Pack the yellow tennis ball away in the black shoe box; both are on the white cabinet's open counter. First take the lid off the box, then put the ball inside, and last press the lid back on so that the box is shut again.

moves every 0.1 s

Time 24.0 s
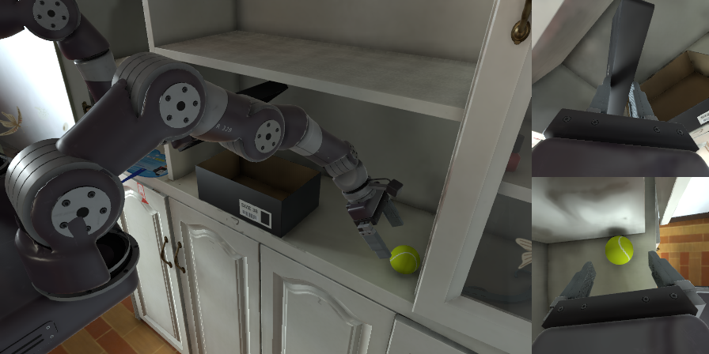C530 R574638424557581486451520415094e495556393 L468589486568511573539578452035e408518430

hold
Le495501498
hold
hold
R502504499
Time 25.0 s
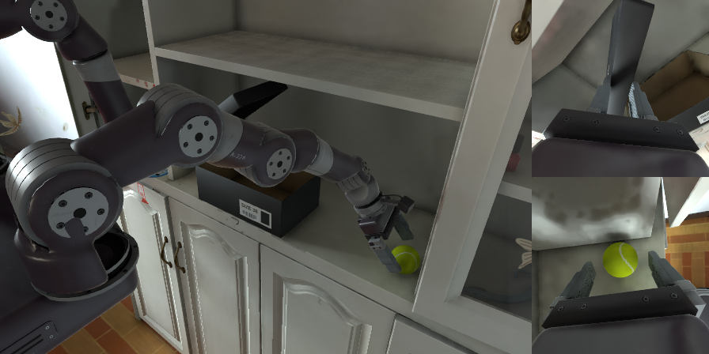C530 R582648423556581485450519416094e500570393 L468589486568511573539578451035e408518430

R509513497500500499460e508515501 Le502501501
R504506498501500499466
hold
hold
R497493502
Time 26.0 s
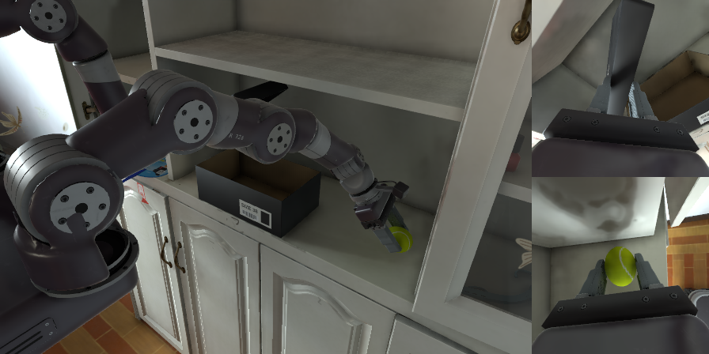C530 R578638427559579486451521415051e498557396 L468589486568511573539578452035e407519430

R478465515499495499500
R480475515499491499500
R481485514499486499500
R482491514498483498500
R481494514498481498500
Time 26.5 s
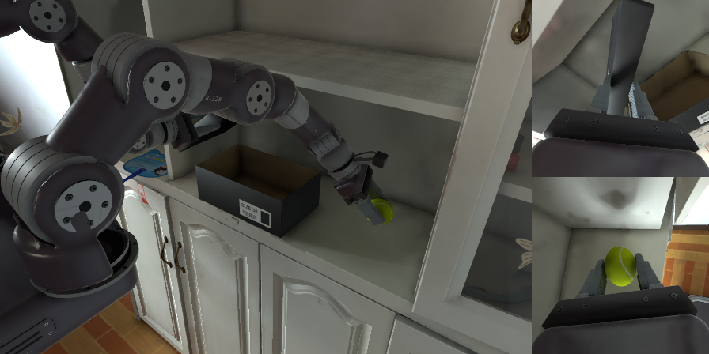C530 R568626436564577497470521407051e490542396 L468589486568511573539578452035e407519430

R480495515499481499500
R480494515499482499500
R481494515499482498500
R481495514499482498500
R481495514499482498500
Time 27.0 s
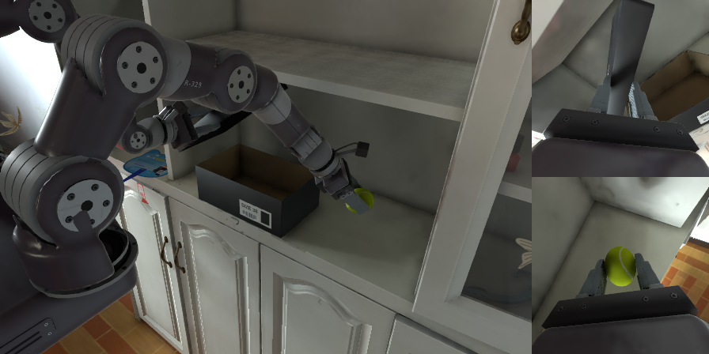C530 R558624444564575517504519402051e484537393 L468589486568511573539578452035e407519430

R480494515499481498500
R480495514499481499500
R480495513499482499500
R480495514499482498500
R480495515499481498500
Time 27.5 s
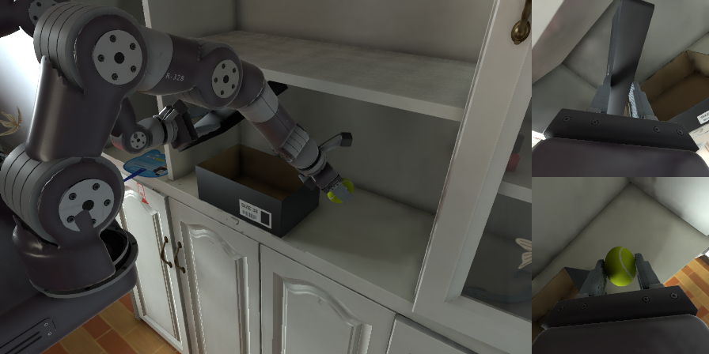C530 R547621452558573537538516409051e479534390 L468589486568511573539578452035e407519430

R479495515499481499500
R479494515499481499500
R479495516499482499500
R476496522500483500500
R473497528500485501500
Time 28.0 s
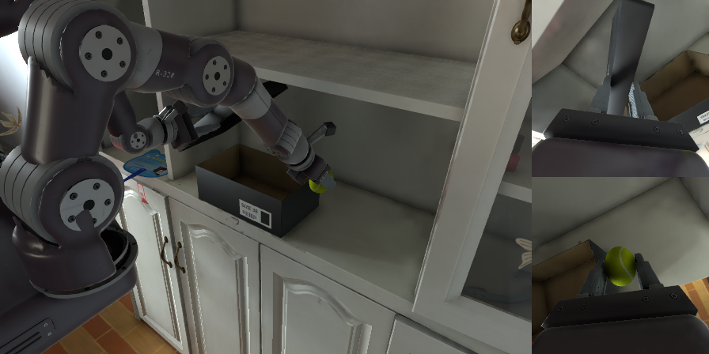C530 R536619462544573553567513427051e476533389 L468589486568511573539578452035e407519430

R469498535500486503500
R466499541501486504500
R464500544501486505500
R464500545500486505500
R465499543500487505500
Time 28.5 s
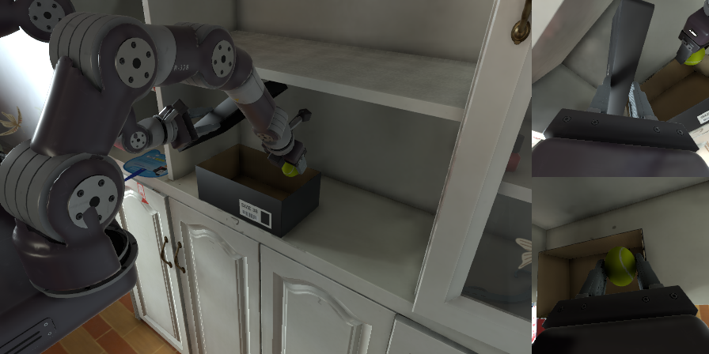C530 R518619484524575561582518446051e477530403 L468589486568511573539578452035e407519430

R468499539501488504500
R476498528501491503500
R484498518501494502500
R493498508
R498498502501499501500
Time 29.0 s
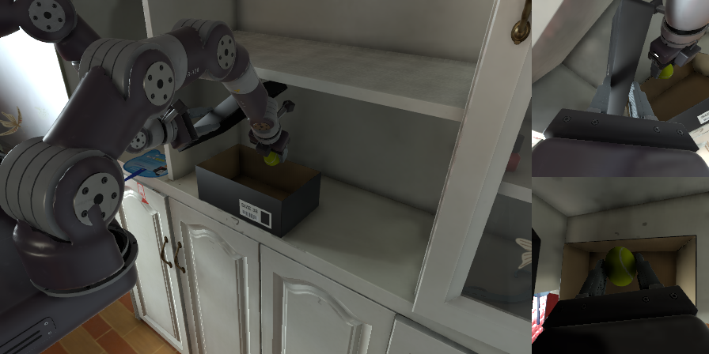C530 R507620497512576564588522458051e476531412 L467589486568511573539578452035e407519430

hold
R500498499
R500500500
R500506500499500500500
R500516500498500500500
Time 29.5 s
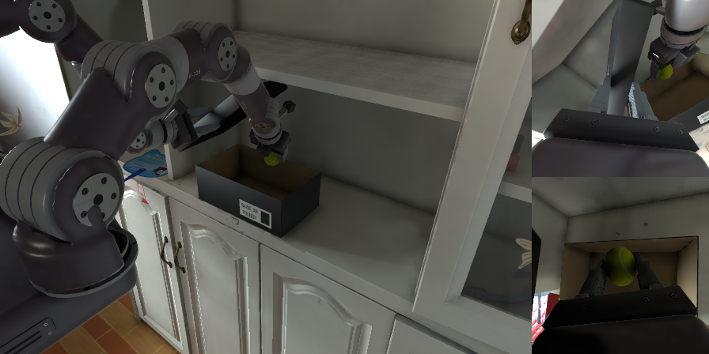C530 R507621498511576564588522459051e477532413 L467589486568511573539578452035e407519430

R500530500495500500500
R500540502494500501500
R500544502493500501500
R500542502493500501500
R500534501495500501500
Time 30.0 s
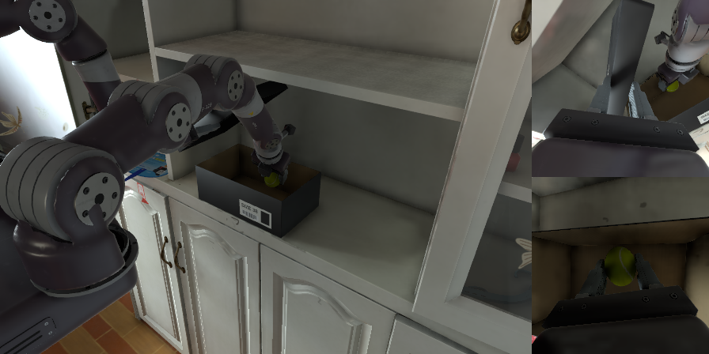C530 R508642499509584554588519456051e479548419 L468589486568511573539578451035e407519430

R500527500496500501500
R500517499497501500500
R500512498498501500531
R500505499
R499502499
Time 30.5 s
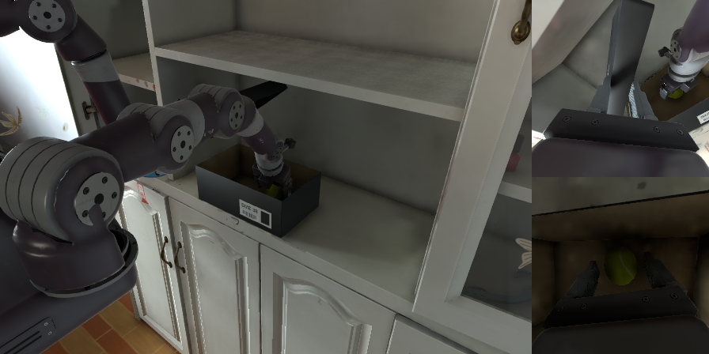C530 R508651499508587549587517455082e478560420 L467589486568511573539578452035e407519430

hold
hold
R500497498
R500493498
R501483497
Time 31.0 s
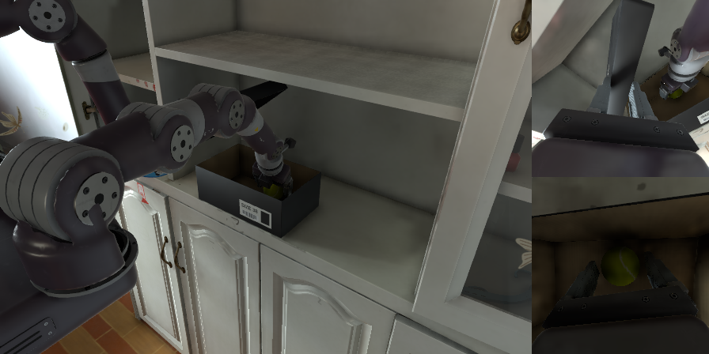C530 R508650499508587549587517455082e478559420 L467589486568511573539578452035e407519430

R501471496501500500500
R500459495504500499500
R498451496507500498500
R497450495509499498500
R497454490509499498460
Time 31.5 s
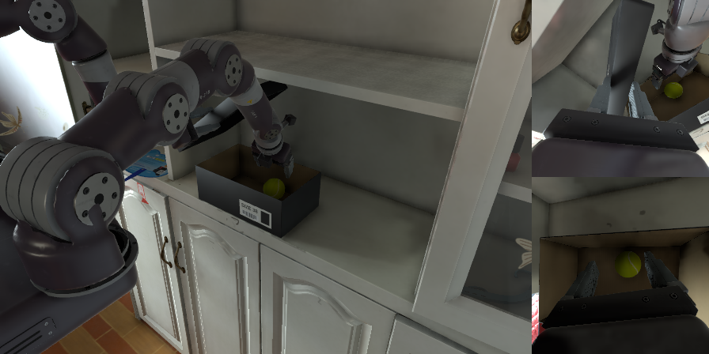C530 R508629498510581558588520457082e478537417 L467589486568511573539578452035e407519430

R500469476506497498460 L500500498
R504483462501495497460 L502502497501500502500
R507494451497493496500 L509507492504501507500
R508499446495492496500 L515513488506501511500
R509502444495492496470 L520519484508501514500
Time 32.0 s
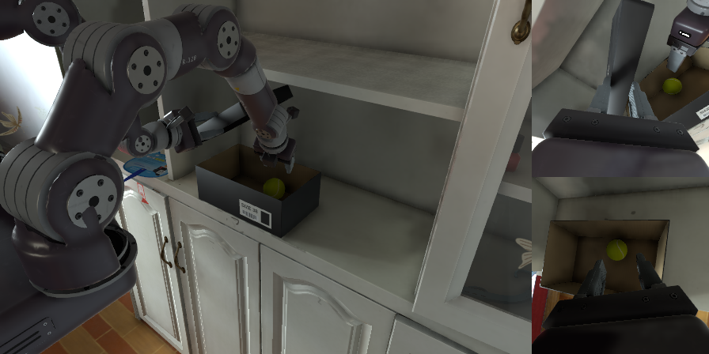C530 R511620479510578561593514466041e479524403 L471592483567513573532584456035e411521428

R509503444495493496500 L522521483509501516500
R509503444494493496500 L522522482509502517500
R508502445494492496500 L522522482508502517500
R508502447494492496500 L521521482508502516500
R508502449495493497500 L521522483509502516500
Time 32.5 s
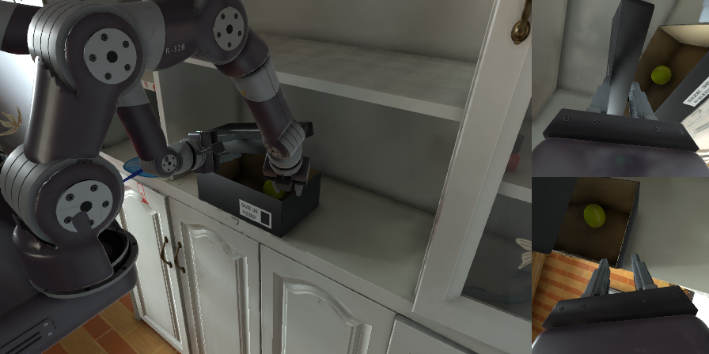C530 R517621450509583556598504478040e482518388 L484604475563521575503595470035e422529423

R506501459496494497500 L520523484509502515500
R504501473497496498500 L517522486507501513500
R501501486 L512517489505501511500
L508512493503501507500
R497499500499500500500 L502505497502501503500
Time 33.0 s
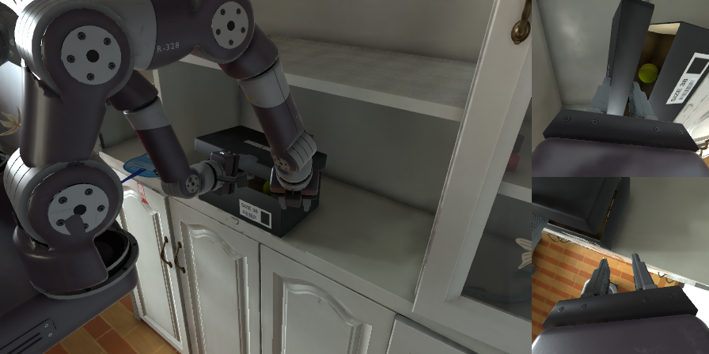C530 R519622437508584553599500484040e484516381 L493615469559526576481597482035e430538418

L499501498
hold
R499499499
L499498500
hold
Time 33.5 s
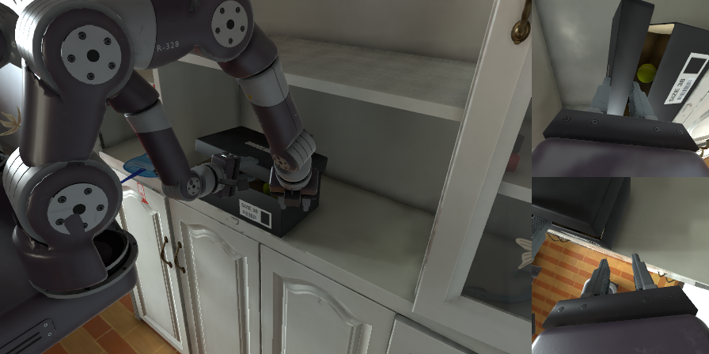C530 R519622437508585552599500484040e484515382 L493615468559526576480597483035e430538418

hold
L498498501
hold
L498498500
hold
hold
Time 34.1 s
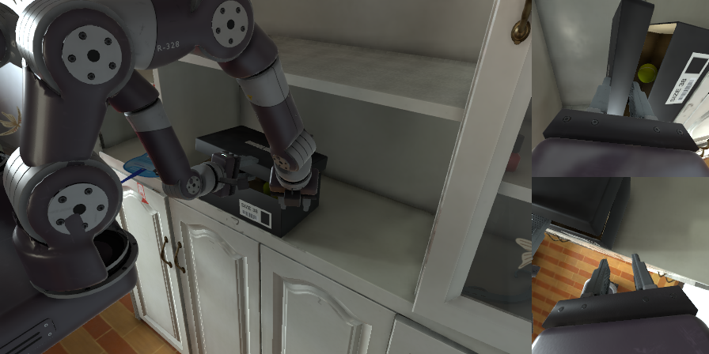C530 R519622437508585552599500484040e484515382 L493615469559526576480597483035e430538418

L499502499
L499506499
L498509500
L498511500
L496509500
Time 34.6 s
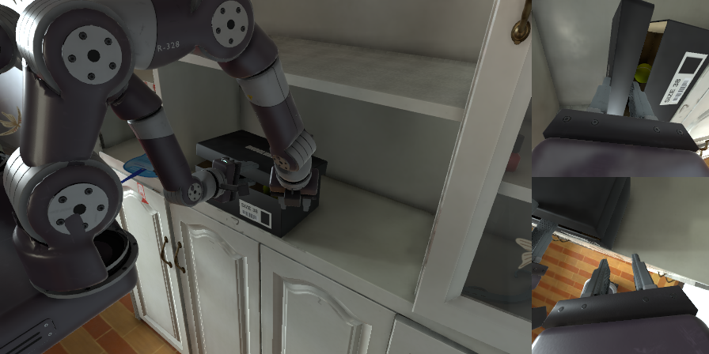C530 R519622438508585552599500484040e484515382 L493619469559525576481597483035e431542418

L494506499
L493502500
L492501500
L493501500500500499500
L494502500499500498500
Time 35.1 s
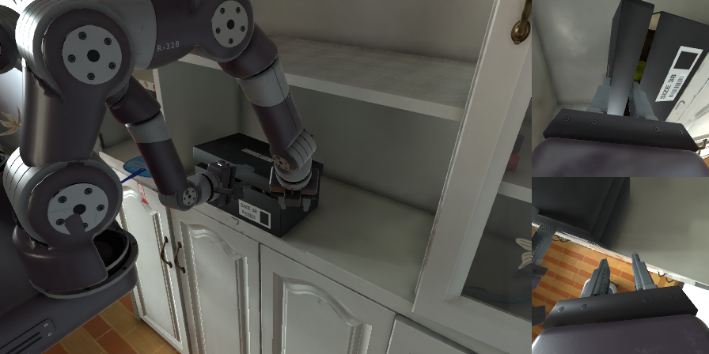C530 R519622437508585552599500484040e484515382 L490621469560525576481597483035e431543418

L495503500499499498500
L496504499499499497500
L497505499501499497500
L497507499502500497500
L497508498503500497500
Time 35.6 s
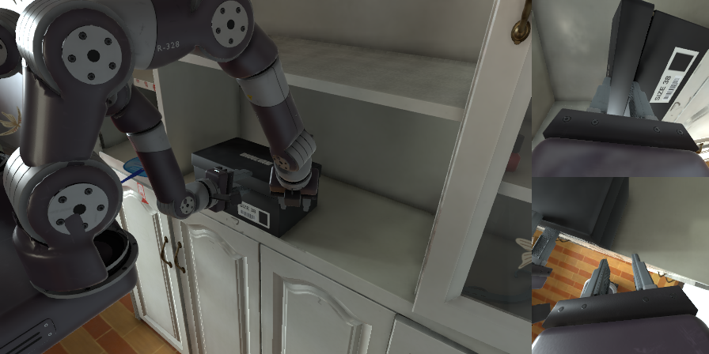C530 R519622437508585552599500484040e484515382 L489625468561522577487598483035e431547418

L497508498504500497500
L497506498503500497500
L497504499502500498500
L498502499502500499500
hold
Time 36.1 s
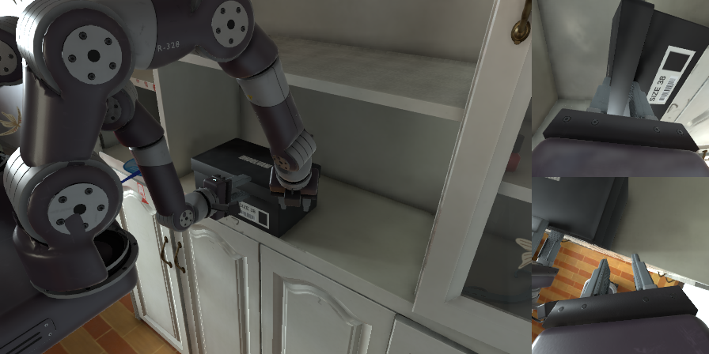C530 R519622437508585552599500484040e484515382 L489628468561516578490599488035e432554418

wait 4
L498499500
L498499499
hold
hold
L498499500
hold
R496499505500500499460 L498501500
R493499515 L498503500
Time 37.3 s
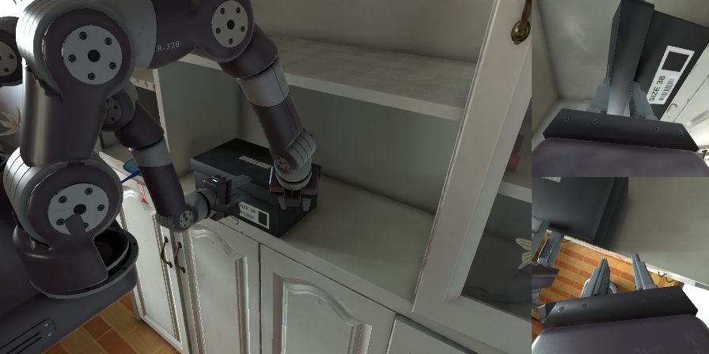C530 R519622438508585552599500484029e483516382 L489628467561516577490599488035e432554418

R489498528500499500500 L498506500
R484499540500498500500 L498509500501500499500
R481499549 L498508500501500499525
R481498552501499500500 L498504500
R480497552501498500500 L497501497
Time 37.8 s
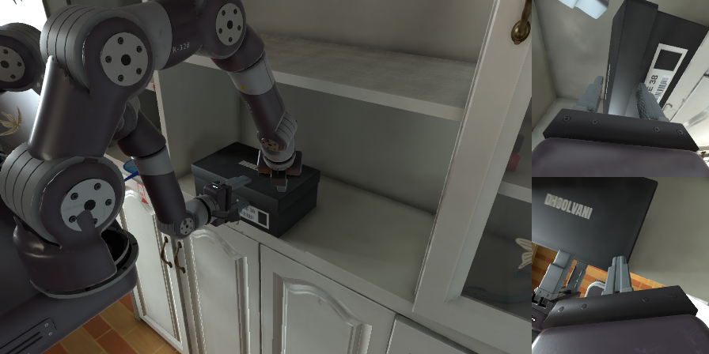C530 R511622460507585552599500486000e480518396 L488632468561514578491599489060e432559417

R480497553501498499500 L494499493
R480498552501498499500 L487496490499500500500
R481498552 L477495488497501501500
R482498548501499500500 L467493491494503504500
R485500540502499500500 L457492498490505506500
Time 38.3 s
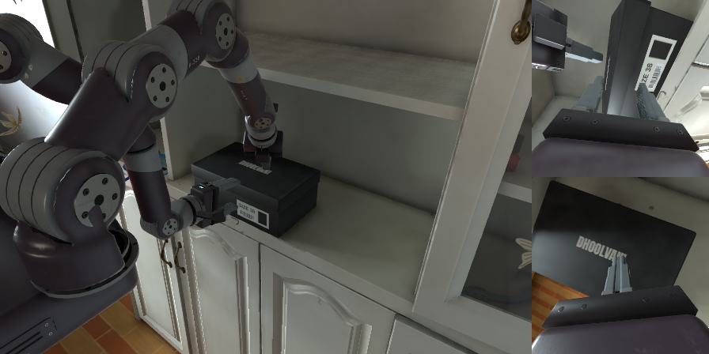C530 R501622487505586552599500489000e476524412 L479630463563520575488598484060e429552416

R489504527 L450491503487506507500
R494508512 L448491505486507508500
R498510503 L454493505487506508500
R500510499 L464495503490504506500
R501509499 L478496501494502504500
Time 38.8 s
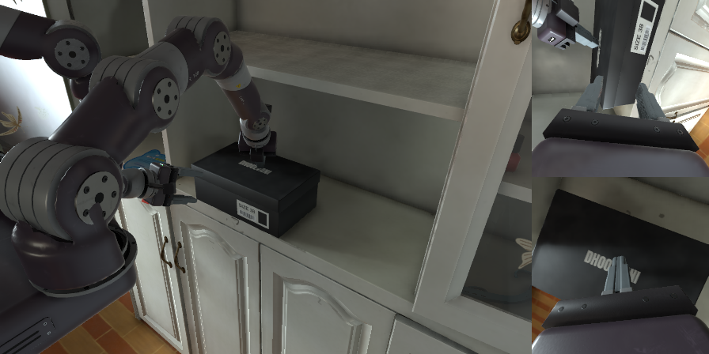C530 R498626494505585553599500490000e474531416 L457627464566543561473590465060e416533428

R501506499 L490498501
R501507498
R501507498499499500500 L501500500500500500500
hold
hold
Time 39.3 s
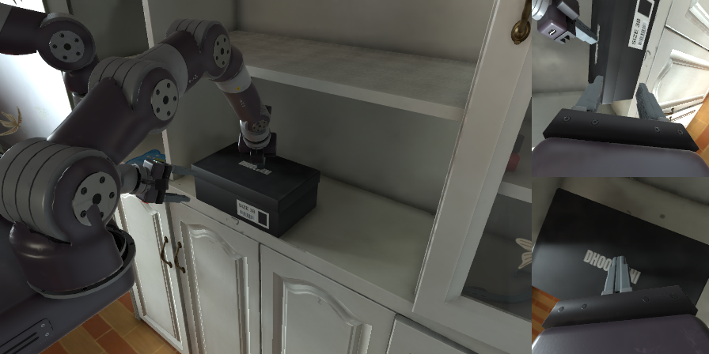C530 R498627494505584553600500491000e474531417 L453626464566547559471588463060e414531429

hold
hold
L502500500
L503500500
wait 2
R501501498
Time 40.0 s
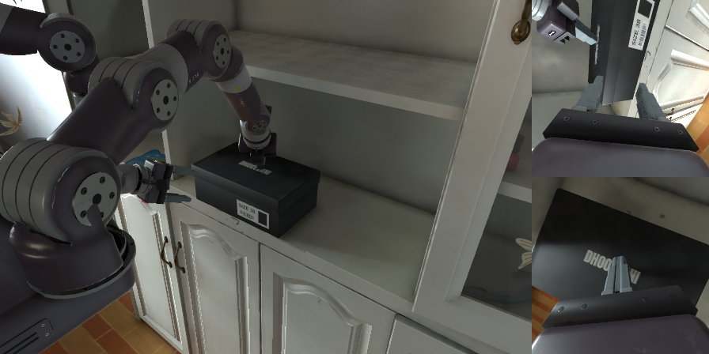C530 R498627494505585553600500491000e474531417 L453626465566547559471588463060e414531429

R501495498
R501485494
R499476487
R497477473
R497483460
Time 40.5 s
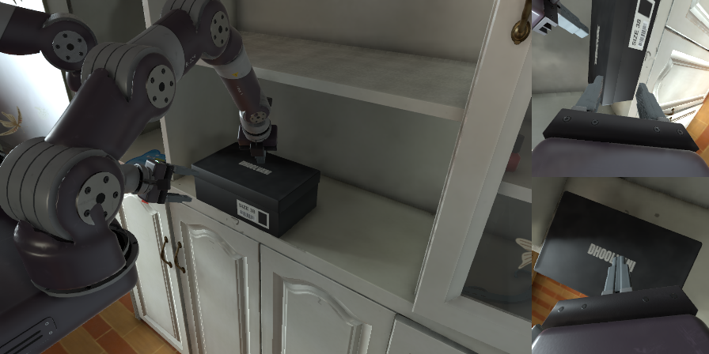C530 R498619487505584553600500491000e474522412 L454626465566547559471588463060e414531429

R497489450499501500500
R497493446499500500540
R497495444499500501540
R496495445498500501540
R496495448498500501529
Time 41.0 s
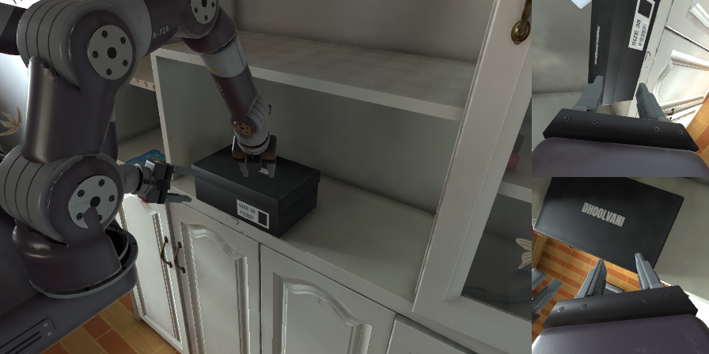C530 R497614460505584553599500490067e472511395 L454626465566547559471588463060e414531429

R496495453
R496496465
R497498477
R498500488
hold
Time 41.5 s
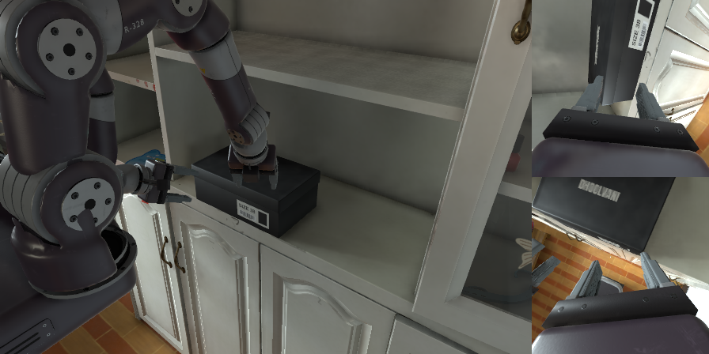C530 R497613447505585553599500490070e470507384 L454626465566547559471588463060e414531429

hold
hold
hold
hold
R499498498
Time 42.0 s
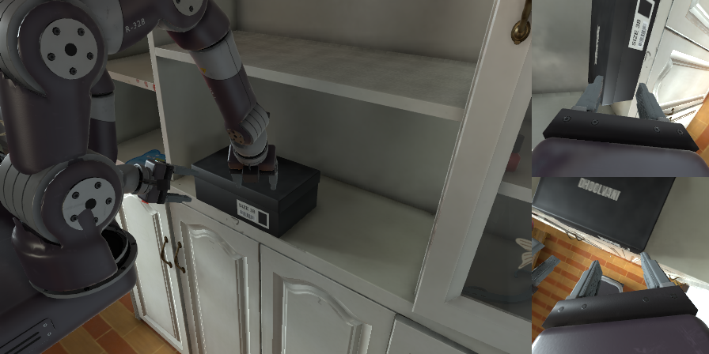C530 R497613447505585553599500490070e470507384 L454626465566547559471588463060e414531429

R499499498
hold
R499499499
hold
hold
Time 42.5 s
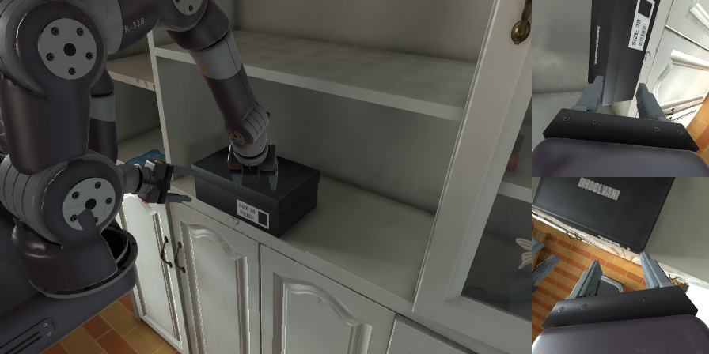C530 R497613446505585553599500490070e470507384 L454627465566547559471588463060e414531429

hold
hold
hold
hold
hold
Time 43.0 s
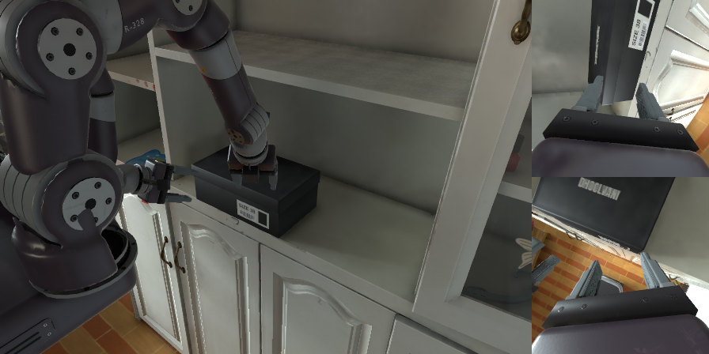C530 R497613446505585553599500490070e470507384 L454626465566547559471588463060e414531429

done
